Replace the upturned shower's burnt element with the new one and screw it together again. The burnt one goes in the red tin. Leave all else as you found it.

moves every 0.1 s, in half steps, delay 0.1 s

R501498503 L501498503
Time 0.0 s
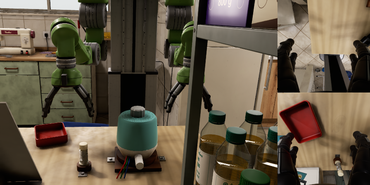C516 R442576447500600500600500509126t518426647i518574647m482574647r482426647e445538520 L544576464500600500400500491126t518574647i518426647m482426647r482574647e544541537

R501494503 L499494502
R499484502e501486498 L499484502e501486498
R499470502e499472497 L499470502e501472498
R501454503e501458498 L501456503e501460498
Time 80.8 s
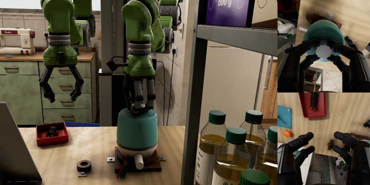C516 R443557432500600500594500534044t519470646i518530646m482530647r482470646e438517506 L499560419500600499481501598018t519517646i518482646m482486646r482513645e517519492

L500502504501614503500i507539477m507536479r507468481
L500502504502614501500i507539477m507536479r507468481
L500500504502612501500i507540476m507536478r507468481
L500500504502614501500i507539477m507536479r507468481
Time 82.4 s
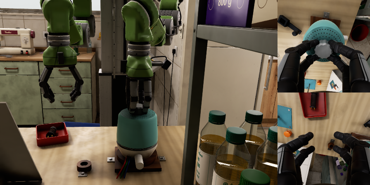C516 R442557432500600500594500533044t519470646i518530646m482530647r482470646e438517506 L498561419500600501499501400018t519517646i518483646m482486646r482514645e518511493

L503496503498612499500i507539477m507535479r507467481
L503496503498612499500i507539477m507536479r507468481
L503496503498612499500i507539477m507536479r507468481
L503496503498610499500i507539477m507535479r507468481
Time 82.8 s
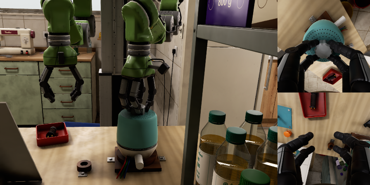C516 R443557432500600500594500533044t519470646i518530646m482530647r482470646e438517506 L499561419500600500432500426018t519517646i518483646m482486646r482513645e518508494

L501496503498610499500i507539477m507536479r507468481
L501496503497612501500i507539477m507536479r507468481
L501494503497612501500i507539476m507536478r507468480
L501494503497612501500i507539477m507536479r507468481
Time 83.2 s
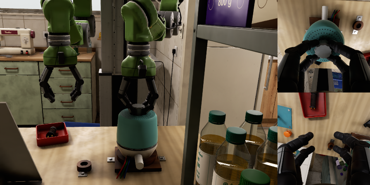C516 R443557432500600500594500534044t519470646i518530646m482530647r482470646e438517506 L499561419500600500401500511018t519517646i518482646m482486646r482513645e518504494

L499494502499612502500i507539477m507536479r507468481
L499494502499600502500i507539477m507536479r507468481
L499494502499570502500i507539477m507536479r507468481
L497494501499546502500t498474486i503536479m503533481r503470483
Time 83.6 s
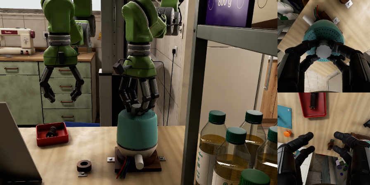C516 R443557432500600500594500534044t519470646i518530646m482530647r482470646e438517506 L499561419501600500436501576018t519517646i518482646m482485646r482513645e518501495

L497494503499526502500t499488495i503518493m503516494r503486494
Re500502496 Lt500501500i500500501m500500501r500500501e499458497
Li500499500m500499500r500501500
L497496503t500501500i500499500m500499500r500501500
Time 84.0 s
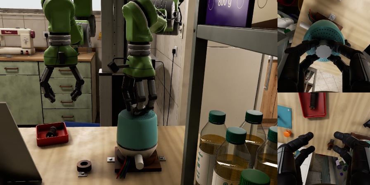C516 R443557432500600500594500534044t519470646i518530646m482530647r482470646e438518506 L499561419500600500449501586022t519519646i518481647m482484647r482515646e518494495

Lt500501500i500499499m500499499r500501499
Lt500503499i500498499m500497499r500503499
Lt499508500i500494499m500490499r500511500
Li500493499m500490499r500512500
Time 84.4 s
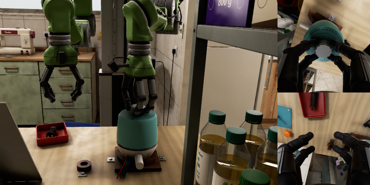C516 R443557432500600500594500533044t519470646i518530646m482530647r482470646e438518506 L499561419500600499449500586027t519521646i518478646m482480647r482518646e518494495

Lt500504501i500496500m500492500r500511500
Lm500498501r500503501
Re500498496 L503498503500468500500m500501501r500499501e502524496
L503498503500422500500m500502500
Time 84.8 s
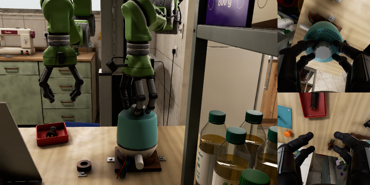C516 R442557432500600500594500533044t519470646i518530646m482530647r482470646e438517506 L498560419500600500447500585038t519527647i518473646m482472647r482529646e518496495

L503500503500394500500
L503498503500388500500
L500500504500388500500
L501498503500388500500
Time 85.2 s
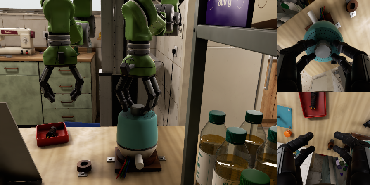C516 R443557432500600500594500533044t519470646i518530646m482530647r482470646e438517506 L499560419500600500403500524038t519527647i518473646m482473646r482527647e518501494

L501500503500388500500
L503498503500390500500
L501498503500390500500
L501498503500388500500
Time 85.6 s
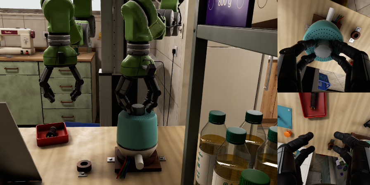C516 R443557432500600500594500533044t519470646i518530646m482530647r482470646e438517506 L498560419500600500417500444038t519527647i518473646m482473646r482527647e518505494

L501498503500388500500
L501498503500388500500
L501498503500390500500
L501498503500390500500
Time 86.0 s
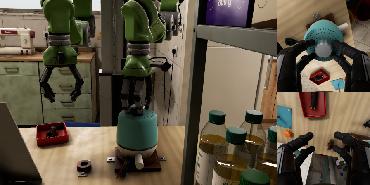C516 R443557432500600500594500533044t519470646i518530646m482530647r482470646e438517506 L498560419500600500476500403038t519527647i518473646m482473646r482527647e518508493

L503500503501388498500
L503500503501388498500
L501498503500388500500
L501498503500388500500
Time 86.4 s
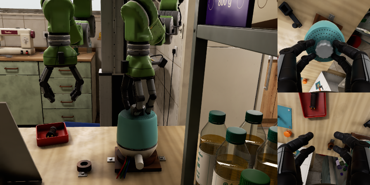C516 R443557432500600500594500533044t519470646i518530646m482530647r482470646e438517506 L498560419500600501564500423038t519527647i518473646m482473646r482527647e517512493

L503498503500388500500
L501498503500388500500
L501498503500388500500
L501498503500388500500
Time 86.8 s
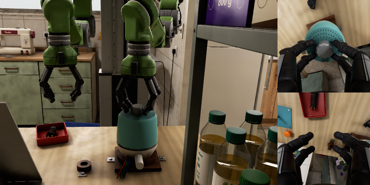C516 R443557432500600500594500533044t519470646i518530646m482530647r482470646e438517506 L498560419500600501600500495038t519527647i518473646m482473646r482527647e517515492

L501498503500388500500
L503498503500388500500
L503498503500390500500
L501498503498390499500
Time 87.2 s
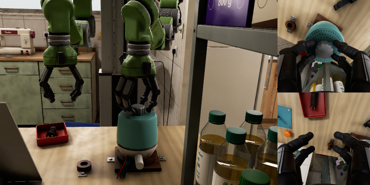C516 R443557432500600500594500533044t519470646i518530646m482530647r482470646e438517506 L498561419499600501570500571038t519527647i518473646m482473646r482527647e517517492

L501498503498388499500
L500498504500388500500
L501498503499390502500
L503500503500390500500t500499500m500501500r500498500
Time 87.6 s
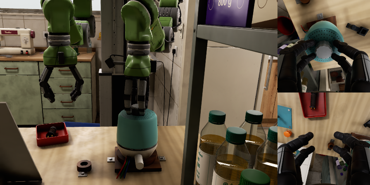C516 R443557432500600500594500533044t519470646i518530646m482530647r482470646e438517506 L498560419500600500495500600038t519527647i518473646m482473646r482527647e517519491

L503498503500406500500t500493500i500506500m500506500r500493500
L501498503500434500500t500488500i500511500m500512500r500488500
L500498504500464500500t500489500i500511500m500512500r500489500
L500496504500486500500t500495500i500504500m500499500r500494500
